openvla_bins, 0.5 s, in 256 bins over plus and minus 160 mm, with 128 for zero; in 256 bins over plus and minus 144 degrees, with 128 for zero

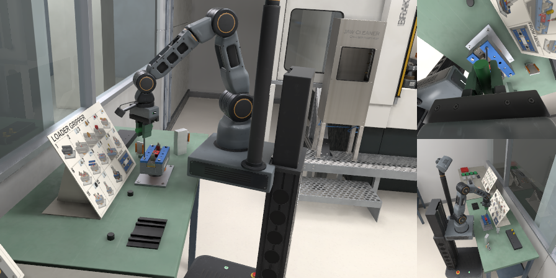R -233 -22 1329, -7 93 35, -83 -25 50, 17. Base. Camera 1516, 6 -94 -34

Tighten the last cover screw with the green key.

126 127 131 125 181 148 0 128 128 128
